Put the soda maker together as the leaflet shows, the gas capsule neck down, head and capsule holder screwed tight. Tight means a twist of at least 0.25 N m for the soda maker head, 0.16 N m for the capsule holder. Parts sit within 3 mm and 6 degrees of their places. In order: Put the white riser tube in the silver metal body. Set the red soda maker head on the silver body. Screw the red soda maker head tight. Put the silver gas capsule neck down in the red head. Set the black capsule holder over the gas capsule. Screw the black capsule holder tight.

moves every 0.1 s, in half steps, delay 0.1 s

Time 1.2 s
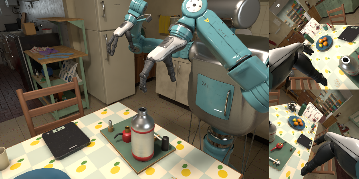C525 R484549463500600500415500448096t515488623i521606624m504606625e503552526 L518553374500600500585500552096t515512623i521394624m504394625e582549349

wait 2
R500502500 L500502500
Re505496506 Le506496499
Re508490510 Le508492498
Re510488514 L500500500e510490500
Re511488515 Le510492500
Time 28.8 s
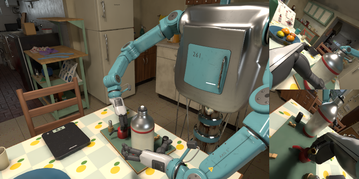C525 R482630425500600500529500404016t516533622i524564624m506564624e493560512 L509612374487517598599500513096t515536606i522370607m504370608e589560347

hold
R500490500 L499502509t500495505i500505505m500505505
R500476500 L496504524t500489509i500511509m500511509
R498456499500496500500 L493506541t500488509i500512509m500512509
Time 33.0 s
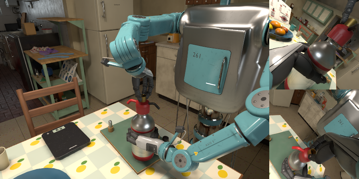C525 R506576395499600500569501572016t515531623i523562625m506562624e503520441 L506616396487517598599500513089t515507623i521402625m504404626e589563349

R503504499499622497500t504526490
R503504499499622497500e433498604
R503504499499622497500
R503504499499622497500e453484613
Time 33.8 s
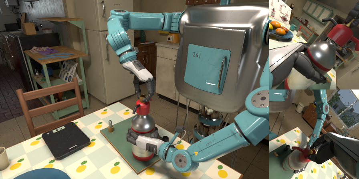C525 R506576395499600500565501424016t515531624i523562625m506562624e481515479 L506616396487517598599500513089t515507623i521402625m504404626e589563350

R503504499498570499500e513424506
R503504499498562499500t505525490i498488495m499490496
R503504499499558497500e512458494
R503504499501558498500e498508499
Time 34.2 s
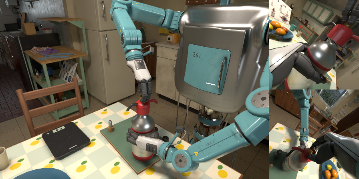C525 R506576394499600500521500402016t514531624i523561625m506562624e483500482 L506616396487517598599500513089t515507623i521402625m504404626e589563350

R503506499501568498500t505527490e487550501 Le502500501
R501504498498584499500t506528489i498487496m500489496e489568488
R501504496498598499500
R501504496498610499500
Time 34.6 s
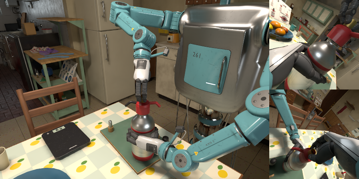C525 R506576394500600500460500409016t513531624i523561625m506562624e482509479 L506616396487517598599500514089t515507623i521402625m504404626e589563350

R501504496500618500500e528512403
R499504497500620500500t506526490i499488496m500490496e540502394 Le493494500
R501504498500622500500e547502397
R501506498502622501500t506524491i499489496m500491496
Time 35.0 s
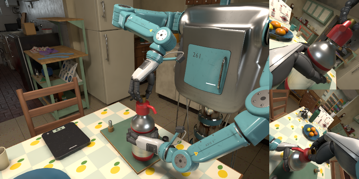C525 R506576394501600499408500460016t514531624i524561625m506562624e487510465 L506616396487517598599500514089t515507623i521402625m504404626e588563349

R501506498503620499500e555512414
R500506500503620499500t507523492i498490496e559492422
R500504500500622500500e548522438
R500504500500622500500
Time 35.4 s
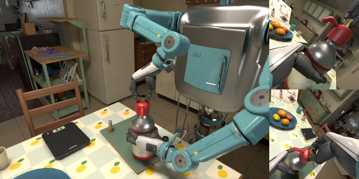C525 R506576394500600500411500545016t514531624i524561625m506563624e498510447 L506616396487517598599500513089t515507623i521402625m504404626e588562350

R502506501503610499500t504515495i498493498m500494498e542510456
R502506501503578499500t500503499i499498499m500498499e552442460
R501504498500550500500t499499500i500499500m500501500e552420470
R498504499498536499500t499498500i500500499m500501500e552440475
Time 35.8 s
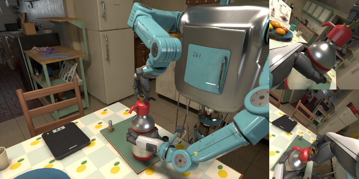C525 R506576394500600500459500591017t514531623i524563625m506563624e507510438 L506616396487517598599500513089t515507623i521402625m504404626e588562350

R498504499498526499500t500498500i500501500m500502500e536466483
Rt500497500i500502500m500502500
Rt501493500i500507500m500507500
R500498500t501493501i499509501m500509501
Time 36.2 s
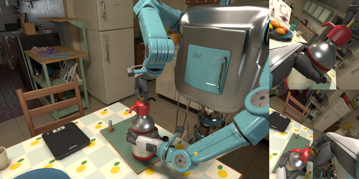C525 R506577394501600500473500596023t513528624i525565625m506566624e514502435 L506616396487517598599500513089t515507623i521402625m504404626e588562349

Ri499508500
R500500500501494503500i499503501m500502501
R501498503501474503500t501499500e485500511
R501496506502448501500i500499500e467506523
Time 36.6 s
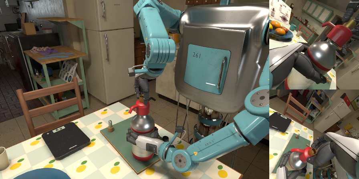C525 R506577394499600500469500595037t514521624i524573625m507574625e514502435 L506616396487517598599500513089t515507623i521402625m504404626e588562349

R499498504501416498500m500499500e449514535
R499500502500392500500e440524548
R498498499499382502500e440508551
R499498497499382502500 Lt501467502i500523502m500512500
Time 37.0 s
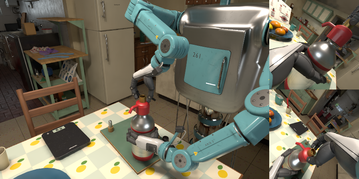C525 R506576395500600500418500557036t515521624i524572625m506573625e504504442 L506616396487517598599500513089t515507623i521402625m504404626e588562349

R499498497500382500500
R500502500500382500500e457470572
R499500502500382500500
R501500503501380498500e454484595
